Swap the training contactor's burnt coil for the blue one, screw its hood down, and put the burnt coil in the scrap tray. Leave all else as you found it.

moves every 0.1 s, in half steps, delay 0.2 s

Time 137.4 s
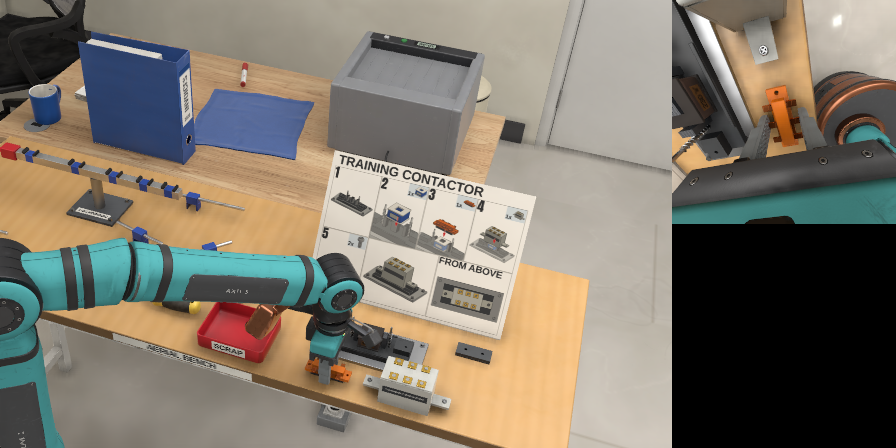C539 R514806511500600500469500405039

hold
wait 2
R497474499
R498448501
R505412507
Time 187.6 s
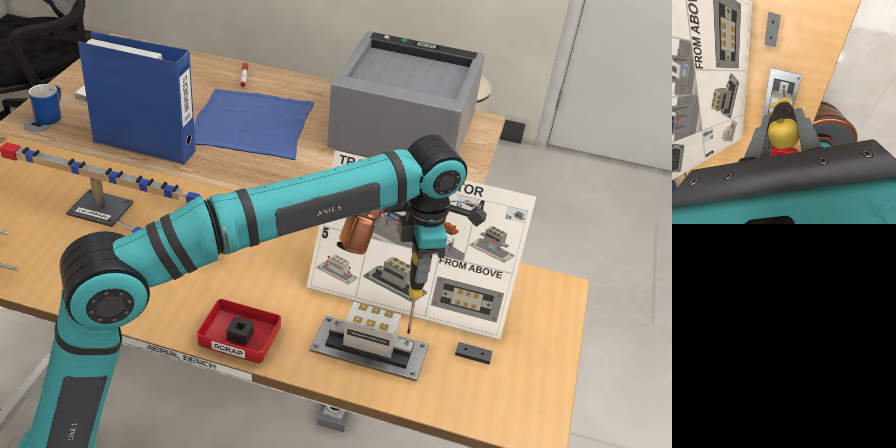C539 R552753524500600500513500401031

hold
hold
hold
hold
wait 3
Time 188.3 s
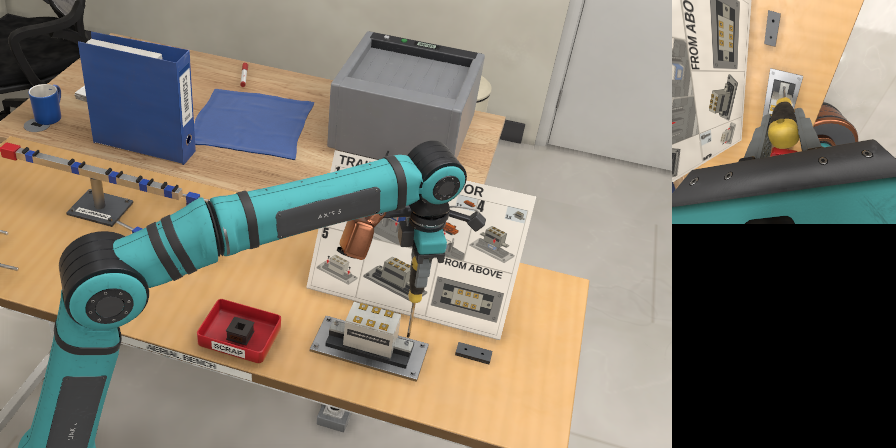C539 R552754524500600500513500401031

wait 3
R496506500
R496514500
R496520500
R497520499
hold
hold
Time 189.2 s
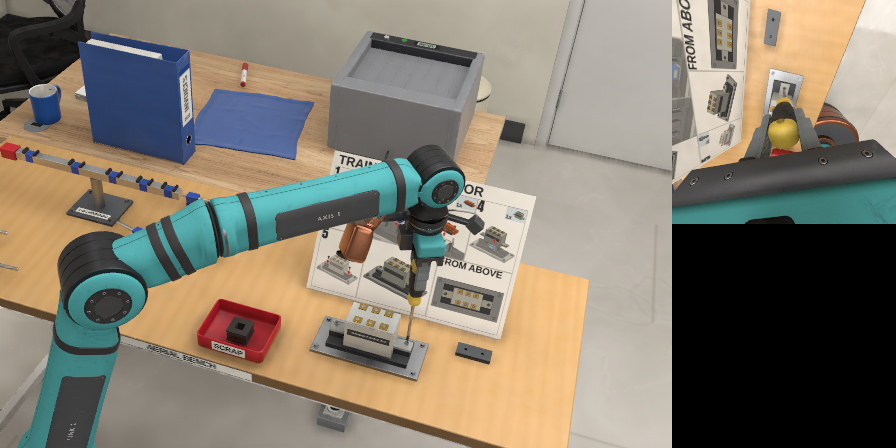C539 R552757524500600500513500401031

R497500499500500500500
hold
hold
R497498497500544500500
R497498497500588500500
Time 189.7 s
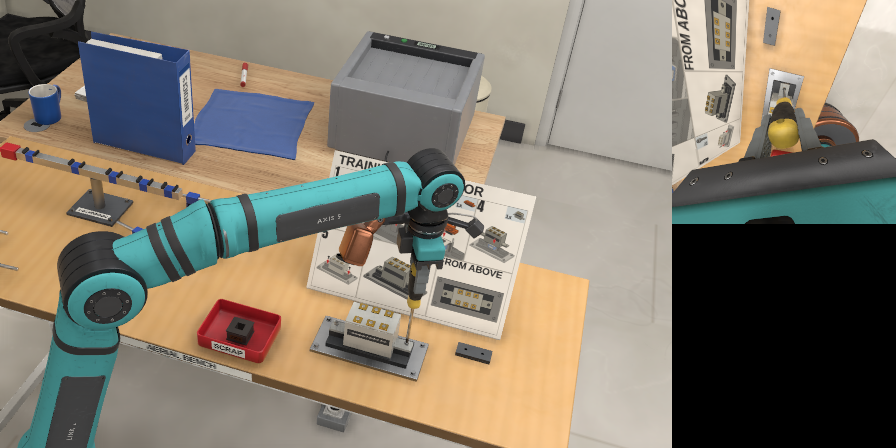C539 R552758524500600500513500401031

R497498497500628500500
R497498497500644500500
R497498497500650500500
R497498497500652500500
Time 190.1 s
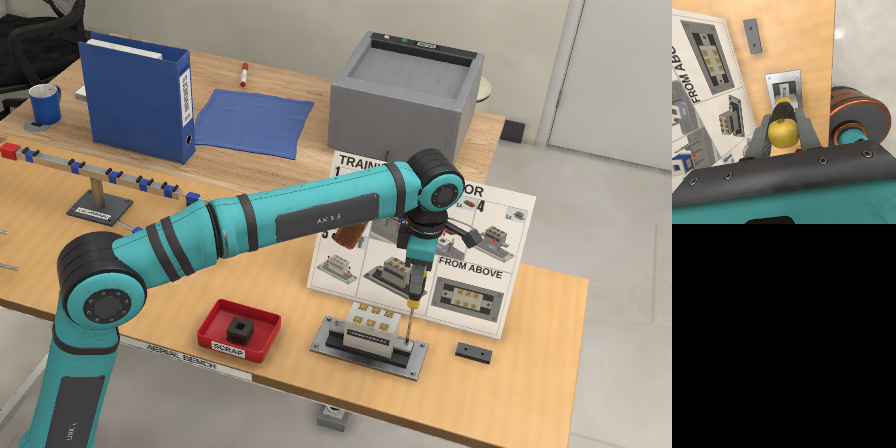C539 R552758524500600500459500409031

R495498498502652499500
R494498496502652499500
R495498498502652499500
R495498498500654500500
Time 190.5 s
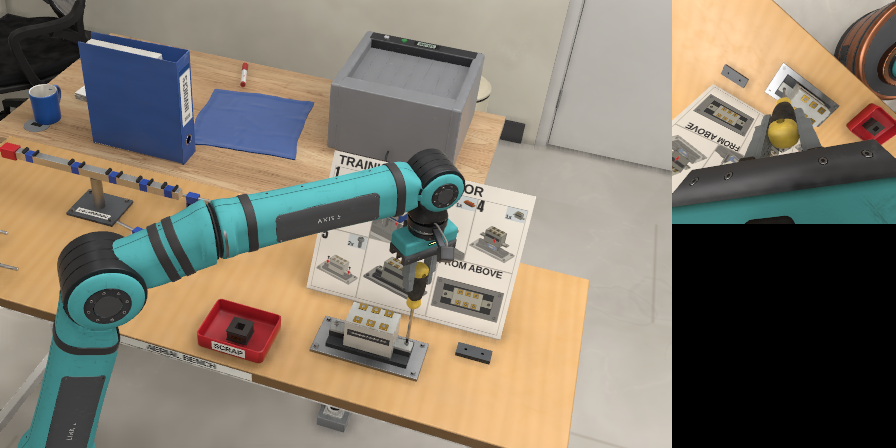C539 R551758523500600500405500468031

R496498500500654500500
R494498500500654500500
R494498500500652500500
R494498500500652500500
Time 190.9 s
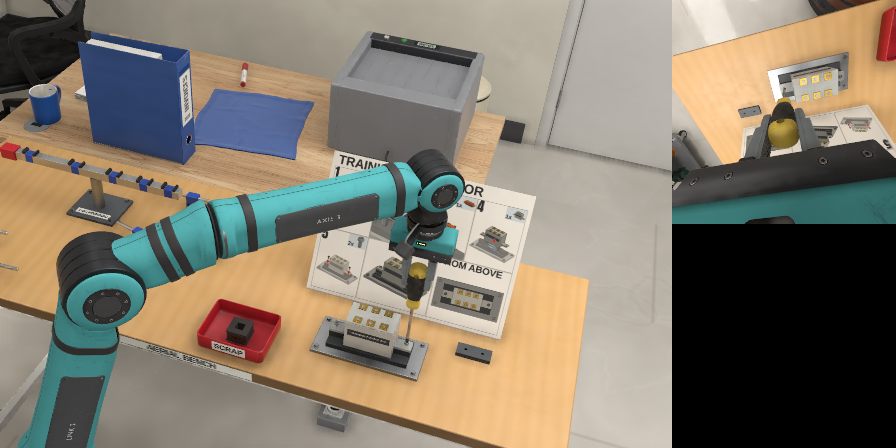C539 R551758523500600500413500549031

R496498501500652500500
R496498501500654500500
R496498501500654500500
R496498501500654500500
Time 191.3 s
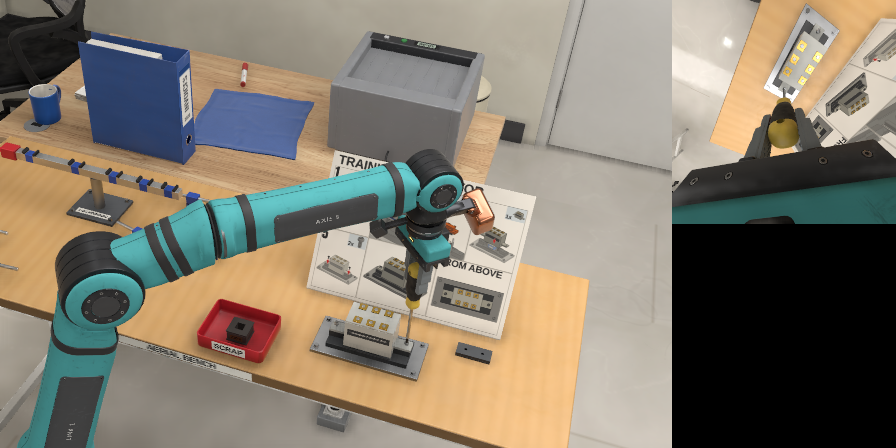C539 R551758524500600500477500597031

R496498501500654500500
R498498501500652500500
R498498501500652500500
R498498501500652500500
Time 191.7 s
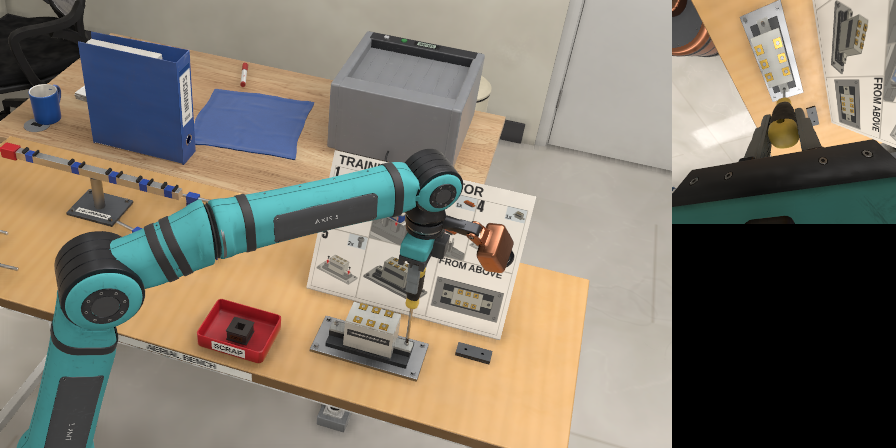C539 R551758524500600500557500582031

R500498500500654500500
R500498500500654500500
R500498500500654500500
R500498500500646500500
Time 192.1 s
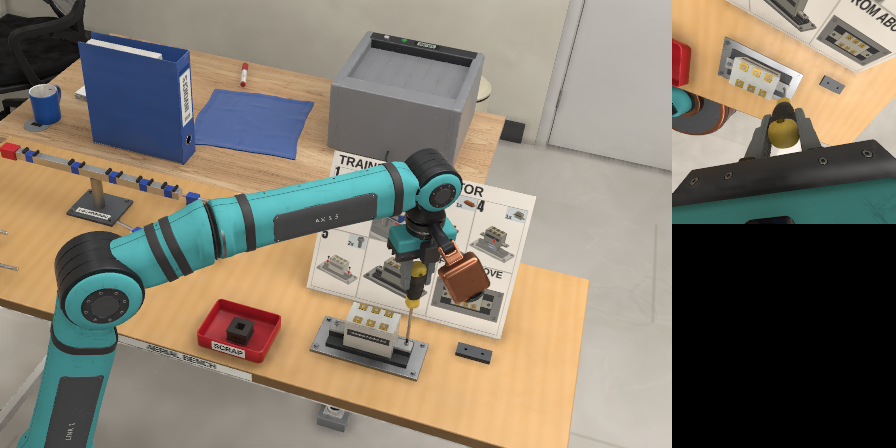C539 R551758524500600500599499513031

R499498498500606500500
R499498498500562500500
hold
hold
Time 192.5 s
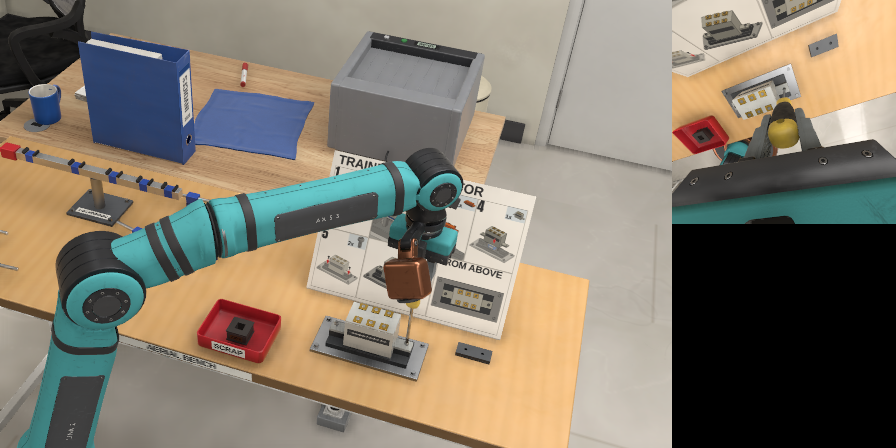C539 R551758524500600500587500451031

hold
hold
R497494499
R497490499500492500500
R496488500500454500500
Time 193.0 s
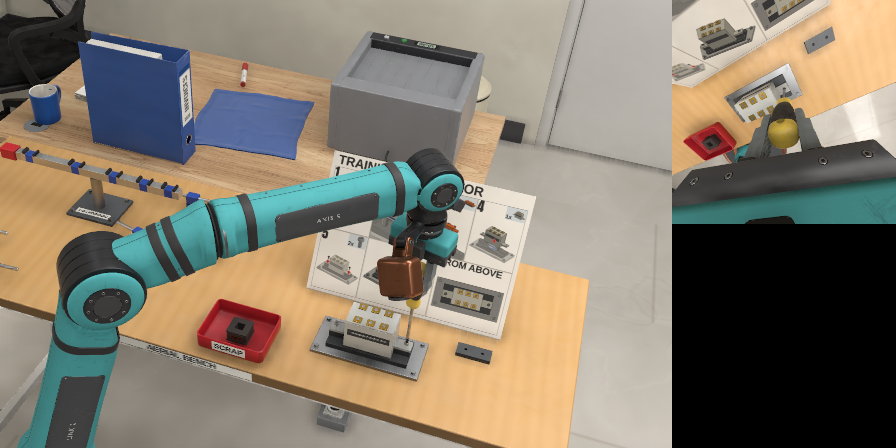C539 R551758524500600500585500448031

R496490500500408500500
R496492500499372498500
R496496500499356498500
R495496498499350498500
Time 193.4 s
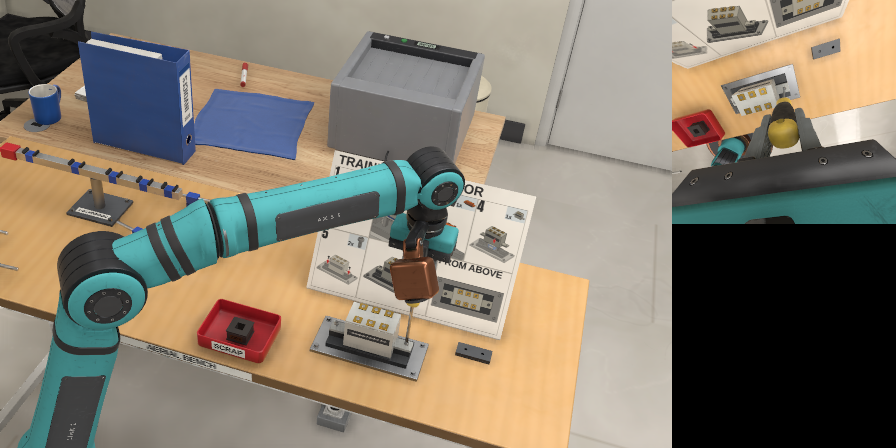C539 R551757524500600500598500483031

R495496498500348500500
R495496498500348500500
R495496498500348500500
R495496498502348499500
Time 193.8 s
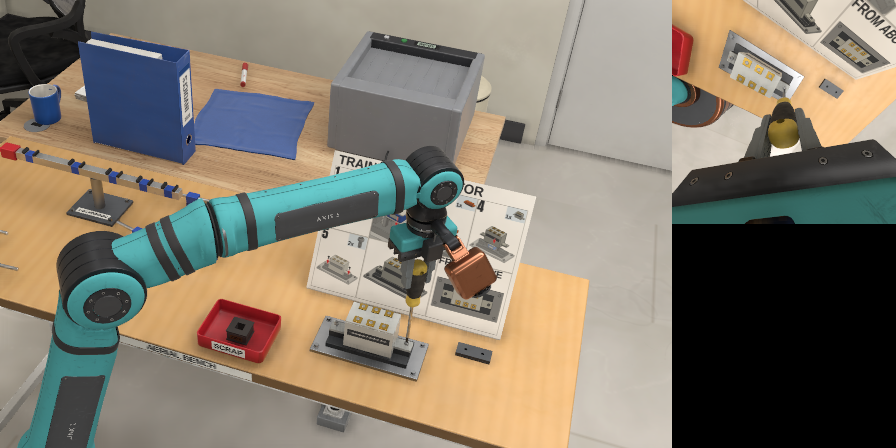C539 R551757524500600500580501560031

R496496495502346499500
R496496495502346499500
R498496494502346499500
R499496496500348500500
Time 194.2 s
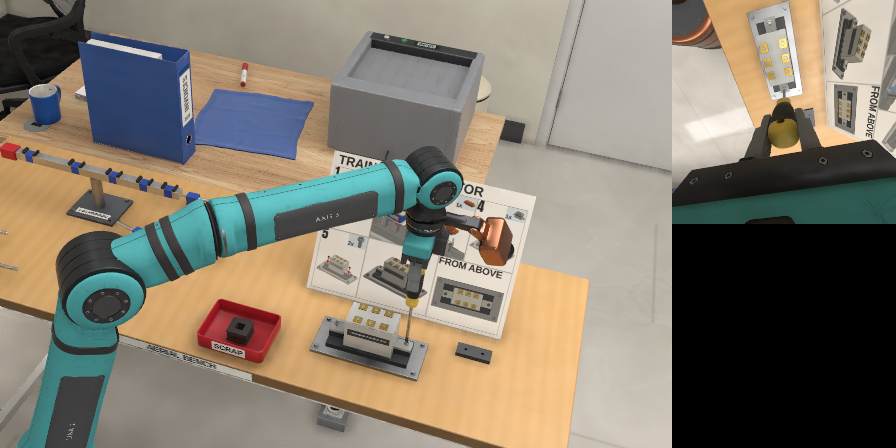C539 R551757524500600500509500600031

R499496496500348500500
R499496498500348500500
R499496498500346500500
R499496498500346500500
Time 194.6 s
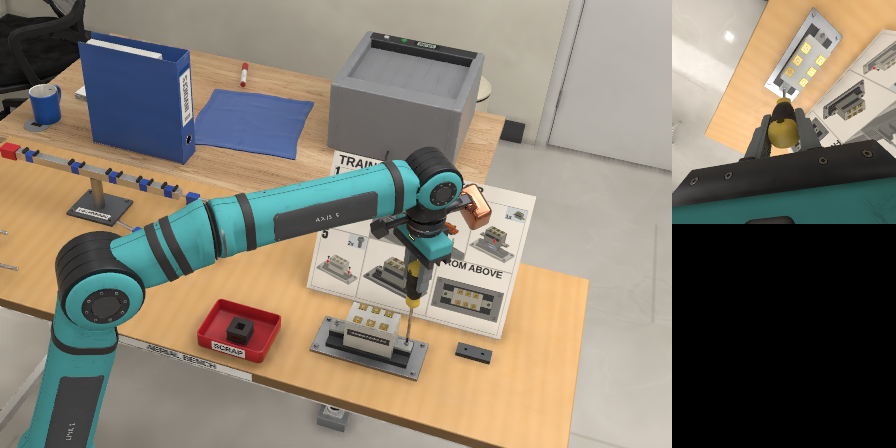C539 R551757523500600500433501574031

R499496498500346500500
R499496498500348500500
R499496498501348502500
R500498500498348501500
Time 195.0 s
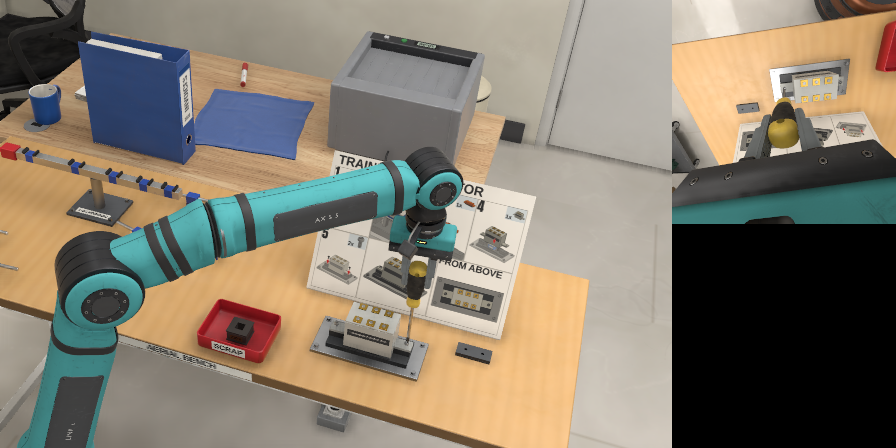C539 R551757523501600500400501500031

R498498501498346501500
R498498501498346501500
R498496501498346501500
R498500501498350501500
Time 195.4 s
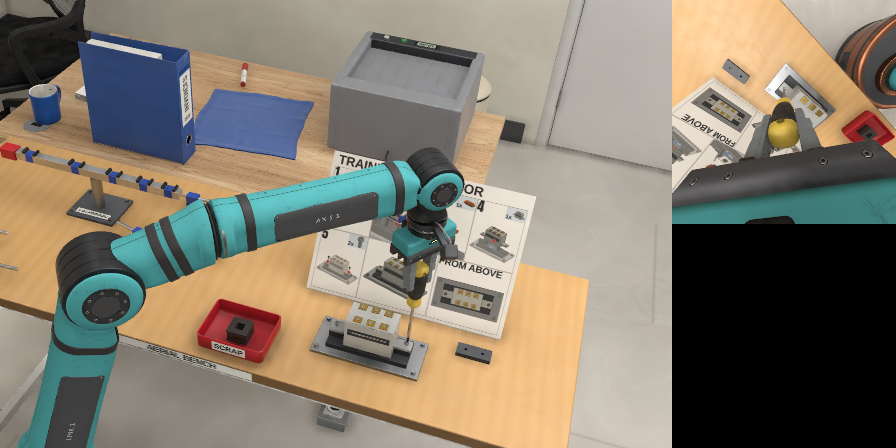C539 R551757523501600500433501426031

R498504501500366500500
R498504501500440500500
R497502499500528500500
R497500499500600500500
